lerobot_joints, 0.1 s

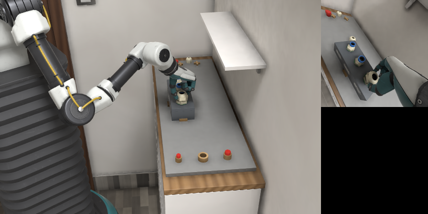R joints 3 32 113 24 -76 16, 456 -365 100, 0 0 -100, 100 -7 0, 20, tips 15 22 124, 15 71 125, 7 43 71, -10 40 63, -21 40 57. Torso joints 440. Base. Camera -264 -1284 796, 47 70 -54, 81 -58 -3
{"j1.pos": 3.0, "j2.pos": 32.0, "j3.pos": 113.1, "j4.pos": 24.3, "j5.pos": -76.4, "j6.pos": 16.3, "grip.pos": 21, "thumb_x.pos": 14.6, "thumb_y.pos": 22.4, "thumb_z.pos": 124.2, "index_x.pos": 15.1, "index_y.pos": 70.9, "index_z.pos": 125.2, "middle_x.pos": 6.7, "middle_y.pos": 43.3, "middle_z.pos": 70.9, "ring_x.pos": -9.6, "ring_y.pos": 40.1, "ring_z.pos": 63.0, "little_x.pos": -20.9, "little_y.pos": 39.9, "little_z.pos": 56.9, "t1.pos": 439.9, "forward.pos": 0.0, "left.pos": 0.0, "turn_left.pos": 0.0}

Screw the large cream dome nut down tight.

{"j1.pos": 7.6, "j2.pos": 17.3, "j3.pos": 110.1, "j4.pos": -4.1, "j5.pos": -86.4, "j6.pos": 35.1, "grip.pos": 5, "thumb_x.pos": 16.5, "thumb_y.pos": 38.4, "thumb_z.pos": 120.3, "index_x.pos": 17.4, "index_y.pos": 52.0, "index_z.pos": 120.3, "middle_x.pos": 6.7, "middle_y.pos": 43.3, "middle_z.pos": 68.7, "ring_x.pos": -9.6, "ring_y.pos": 40.4, "ring_z.pos": 60.7, "little_x.pos": -20.9, "little_y.pos": 39.9, "little_z.pos": 54.9, "t1.pos": 440.0, "forward.pos": 0.0, "left.pos": 0.1, "turn_left.pos": 0.0}
